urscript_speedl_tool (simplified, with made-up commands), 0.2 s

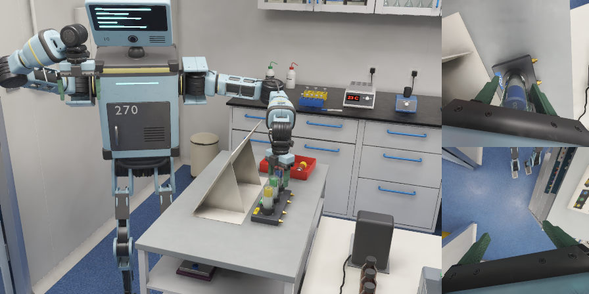R -481 408 1535, 0 100 0, 99 0 15, 110. L 236 761 1617, 0 100 0, 65 0 -76, 66. Base. Camera 840, 1 36 93, 100 -1 0

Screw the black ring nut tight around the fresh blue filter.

right: speedl(in_tool([0.000, 0.000, 0.000, 0.00, 0.00, 0.00]), a=5)
right: rq_move(0)
left: speedl(in_tool([-0.002, -0.001, 0.013, -0.01, 0.00, -0.32]), a=5)
left: rq_move(102)
set_base([0.000, 0.000, 0.00])
